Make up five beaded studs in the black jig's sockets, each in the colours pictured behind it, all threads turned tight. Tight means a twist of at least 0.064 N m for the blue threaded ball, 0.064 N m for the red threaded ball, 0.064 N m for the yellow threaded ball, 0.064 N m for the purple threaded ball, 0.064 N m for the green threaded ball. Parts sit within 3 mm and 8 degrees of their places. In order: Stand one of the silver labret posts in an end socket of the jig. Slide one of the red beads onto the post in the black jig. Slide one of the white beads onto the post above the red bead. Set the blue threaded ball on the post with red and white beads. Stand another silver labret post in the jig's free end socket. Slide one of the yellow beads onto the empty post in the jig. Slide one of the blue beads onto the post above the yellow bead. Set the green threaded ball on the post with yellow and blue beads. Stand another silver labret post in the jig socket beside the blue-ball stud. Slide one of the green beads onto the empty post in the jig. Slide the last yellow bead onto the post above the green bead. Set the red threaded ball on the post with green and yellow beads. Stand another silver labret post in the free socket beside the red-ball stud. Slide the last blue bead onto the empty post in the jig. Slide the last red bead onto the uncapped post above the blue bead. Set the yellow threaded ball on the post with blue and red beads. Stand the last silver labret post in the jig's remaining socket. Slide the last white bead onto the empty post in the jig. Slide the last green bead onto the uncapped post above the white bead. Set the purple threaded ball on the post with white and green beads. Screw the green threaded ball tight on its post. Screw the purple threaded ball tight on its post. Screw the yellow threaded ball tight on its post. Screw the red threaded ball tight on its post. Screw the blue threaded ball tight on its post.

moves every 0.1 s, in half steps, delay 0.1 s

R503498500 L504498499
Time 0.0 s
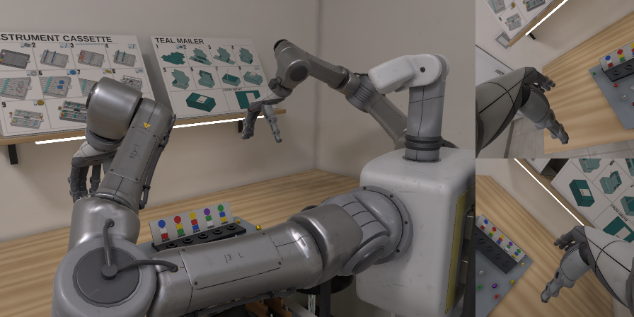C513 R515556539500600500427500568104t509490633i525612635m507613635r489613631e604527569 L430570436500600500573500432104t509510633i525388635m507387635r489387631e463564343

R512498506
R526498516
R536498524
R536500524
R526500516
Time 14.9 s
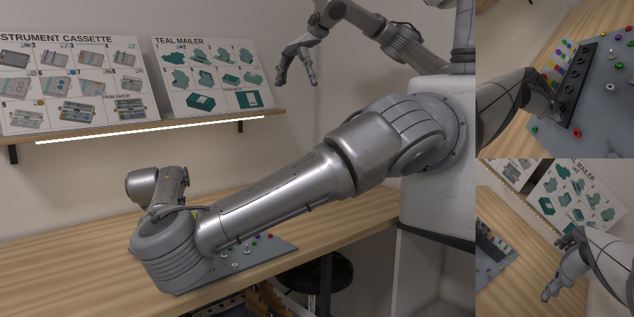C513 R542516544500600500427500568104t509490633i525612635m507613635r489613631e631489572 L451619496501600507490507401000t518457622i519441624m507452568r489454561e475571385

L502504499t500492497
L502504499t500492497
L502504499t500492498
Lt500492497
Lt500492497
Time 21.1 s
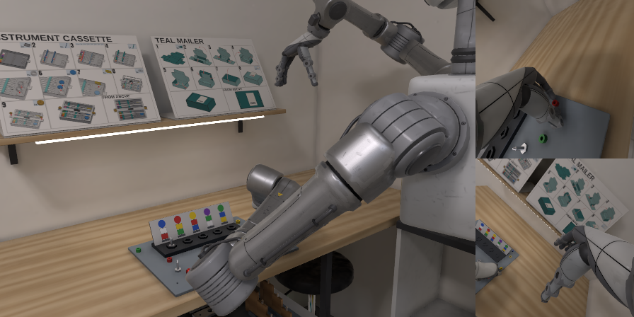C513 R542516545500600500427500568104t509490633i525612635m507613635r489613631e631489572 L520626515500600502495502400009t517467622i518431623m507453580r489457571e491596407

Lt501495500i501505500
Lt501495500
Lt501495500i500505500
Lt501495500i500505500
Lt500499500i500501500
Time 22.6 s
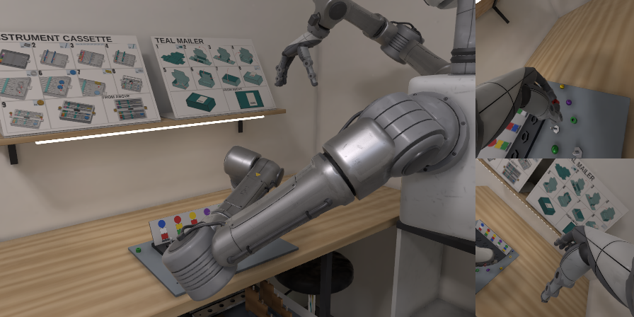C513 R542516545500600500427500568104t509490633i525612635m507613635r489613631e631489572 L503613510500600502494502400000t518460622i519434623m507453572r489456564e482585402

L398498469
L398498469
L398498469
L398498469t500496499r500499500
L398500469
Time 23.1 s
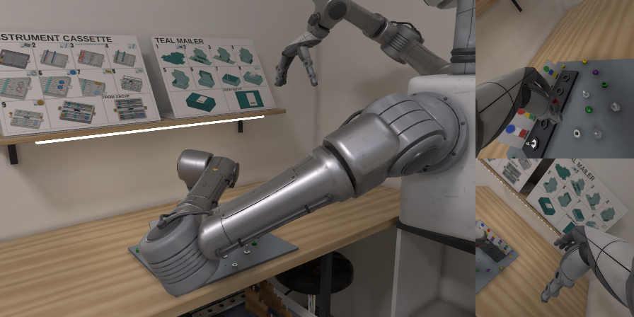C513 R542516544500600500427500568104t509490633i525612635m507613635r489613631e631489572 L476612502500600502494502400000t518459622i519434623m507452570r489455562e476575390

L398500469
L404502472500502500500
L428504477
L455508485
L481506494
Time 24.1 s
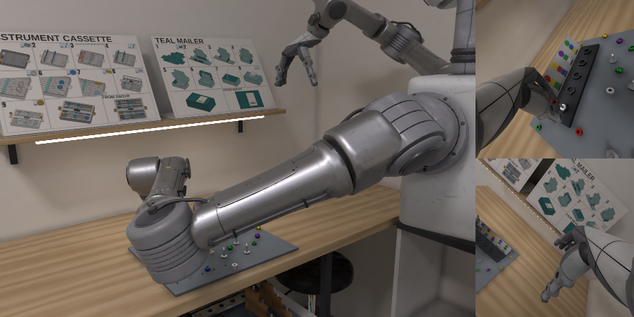C513 R542516544500600500427500568104t509490633i525612635m507613635r489613631e631489572 L450614495501600502493502400000t518460622i519434623m507452570r489454562e473567386

L503500500
L503502500
L503506500
L502510499
L502514499
L502518499
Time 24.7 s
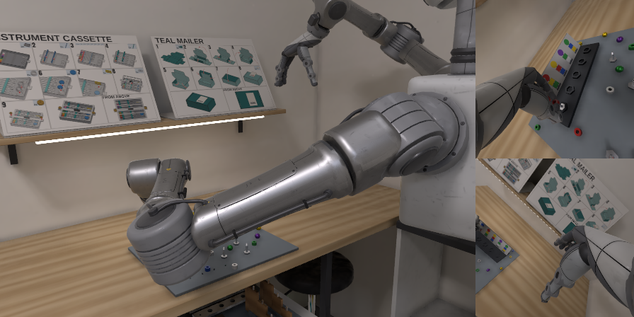C513 R542516544500600500427500568104t509490633i525612635m507613635r489613631e631489572 L450616495501600502493502400000t518460622i519434623m507452570r489454562e474568386

L503520500
L503520500
L502514499
L502508499
L502504499
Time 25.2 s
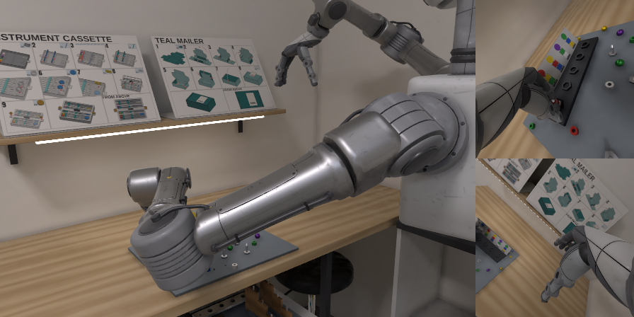C513 R542516544500600500427500568104t509490633i525612635m507613635r489613631e631489572 L450621495501600502493502400000t518460622i519435623m507452570r489454562e475571386

hold
hold
Lt500498499i500502499
L502498499t500501500i500501500
Li500499500
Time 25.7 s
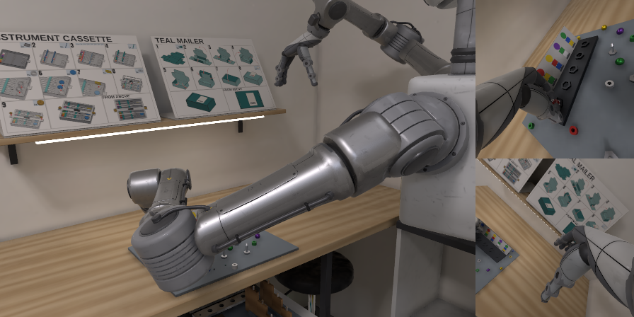C513 R542516544500600500427500568104t509490633i525612635m507613635r489613631e631489572 L450622495501600502493502400000t518460622i519435623m507452570r489454562e475571386

hold
Lt500501500i500498500
Li500498500
Lt499505500i499494500m500500501
Lt499508500i499494500m500501505r500501504
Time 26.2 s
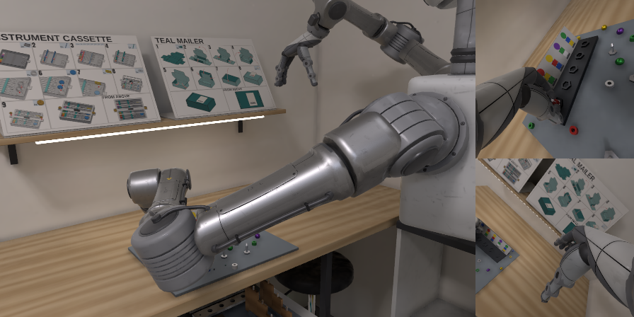C513 R542516544500600500427500568104t509490633i525612635m507613635r489613631e631489572 L450622495501600502493502400003t518462622i519432623m507452570r489454562e475571386

Li499494500m500500506r500501506
Lt499504500i499498501m500500507r500502507
Lt500501500i500502500m500500505r500501505
Li500504500r500501503
L510486498t500499500m500500502r500500502
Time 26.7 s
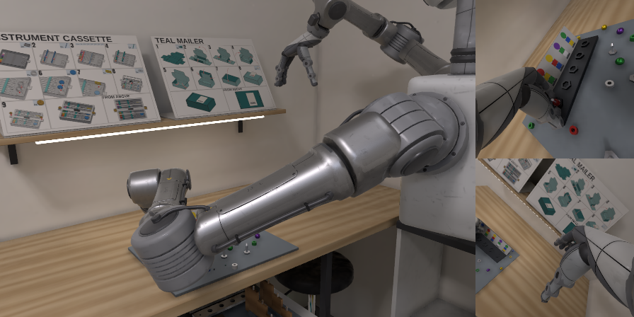C513 R542516544500600500427500568104t509490633i525612635m507613635r489613631e631489572 L450622495501600502493502400012t516469622i518428624m507453579r489456570e475571386

L521468495
L544460489501498502500
L573470483
L593484476
L599496477
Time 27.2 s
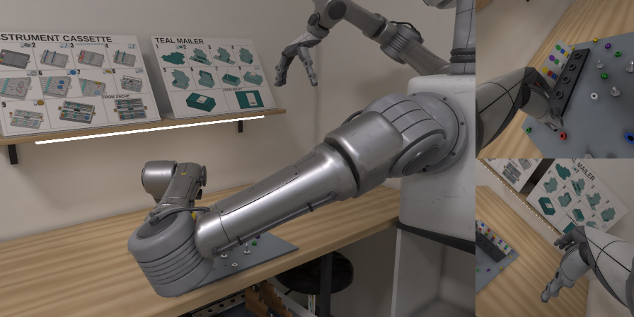C513 R542516544500600500427500568104t509490633i525612635m507613635r489613631e631489572 L461615492499600502494502400011t517468622i518430623m507453580r489456571e475570381

L587504481499498498500
L563512485
L536512492
L517506496
hold
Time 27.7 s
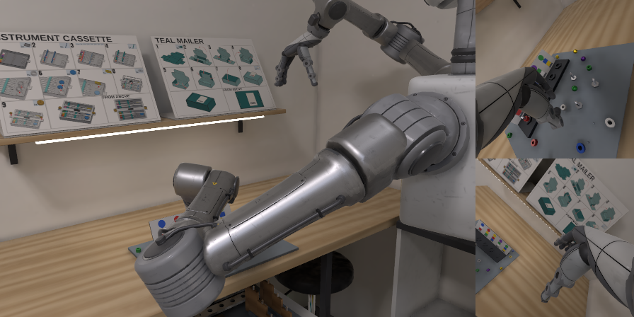C513 R542516544500600500427500568104t509490633i525612635m507613635r489613631e631489572 L478617488500600502495502400011t517468622i518430623m507453580r489456571e479575375

hold
hold
L500508500
L500522500
L501530502
L503532500
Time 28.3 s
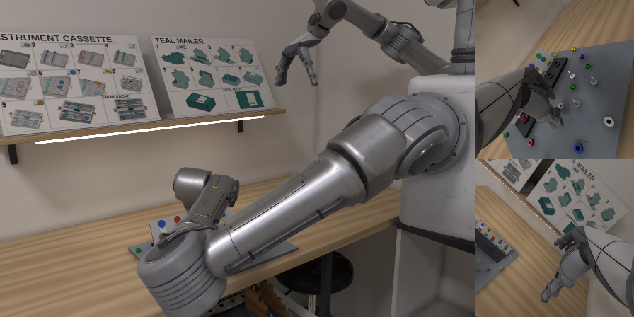C513 R542516544500600500427500568104t509490633i525612635m507613635r489613631e631489572 L478620488500600502495502400011t517468622i518430623m507453580r489456571e480576375

L502528499
L502520499
L502510499
L502506499
hold
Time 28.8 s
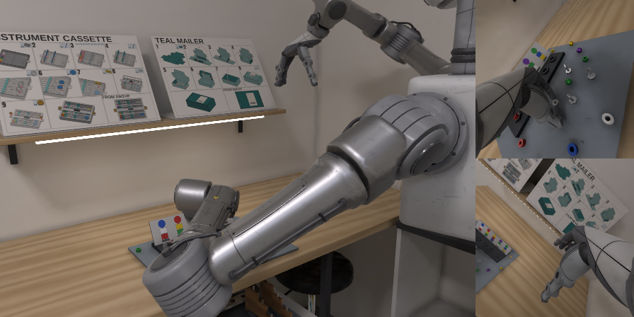C513 R542516544500600500427500568104t509490633i525612635m507613635r489613631e631489572 L478626489500600502495502400011t517468622i518430623m507453580r489456571e481579375

hold
Lt500497500i500503500
Lt501495500i501504500
hold
Lt501495500i501505500
Lt501495500
Li500504500
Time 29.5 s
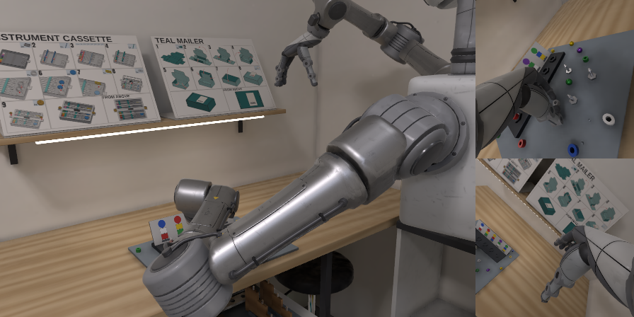C513 R542516545500600500427500568104t509490633i525612635m507613635r489613631e631489572 L478626489500600502495502400003t518463622i519433623m507453580r489456571e481579375

Lt500499500i500502500
Lt500498499i500503499r500500499
Lt500496498i501505498m500500497r500500497
hold
L500484497t500496499i501505498m500500496r500500497
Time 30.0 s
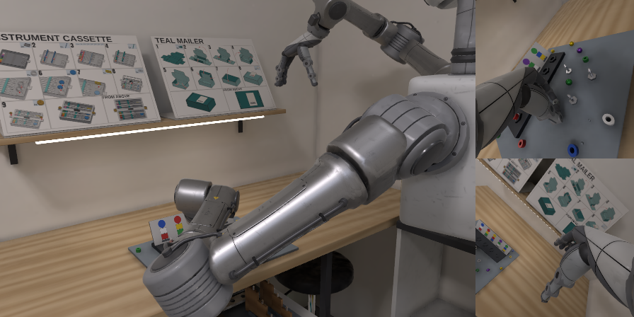C513 R542516544500600500427500568104t509490633i525612635m507613635r489613631e631489572 L478626489500600502495502400001t518461622i518434623m507453579r489456570e481579375

L496454498t500496499m500500497r500500497
L475434506t500497499i500504499m500500497r500500497
L442432514500502500500t500498500i500502500m500500497r500500497
L414450521r500499498
L398476525500502500500
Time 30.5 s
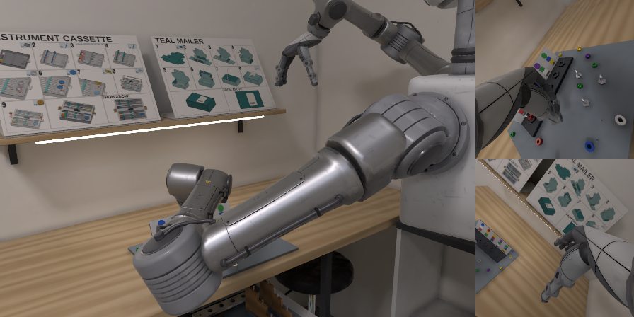C513 R542516544500600500427500568104t509490633i525612635m507613635r489613631e631489572 L472615490500600502495502400001t518460622i518435624m507453574r489456565e477572377

L407496524t500498499r500499500
L431506517t500496499i501504499
L461508508t500496499i501505498
L485504503t500495499m500500499r500500499
L499500498t500496499
